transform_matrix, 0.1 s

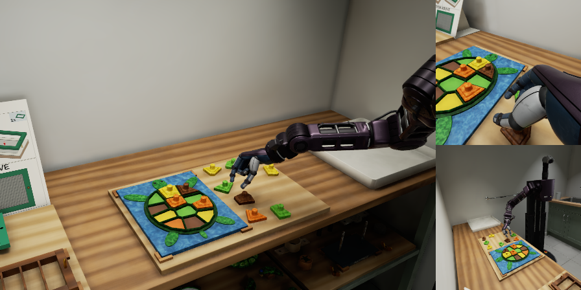R 292 -511 89, 53 22 -82, 40 -92 1, 16, tips 13 19 105, 12 59 106, 5 37 62, -8 34 55, -18 33 50. Base. Camera 685 374 679, -31 -84 -45, -94 33 4
matrix: 0.749 0.397 0.531 0.292 0.328 -0.918 0.223 -0.511 0.576 0.007 -0.818 0.089; gripper: 0.016; thumb: 0.013 0.019 0.105; index: 0.012 0.059 0.106; middle: 0.005 0.037 0.062; ring: -0.008 0.034 0.055; little: -0.018 0.033 0.050
base: 0.000 0.000 0.000

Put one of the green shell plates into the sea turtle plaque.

matrix: 0.758 0.378 0.532 0.245 0.311 -0.926 0.214 -0.485 0.573 0.003 -0.819 0.087; thumb: 0.012 0.019 0.105; index: 0.012 0.060 0.105; little: -0.018 0.033 0.051
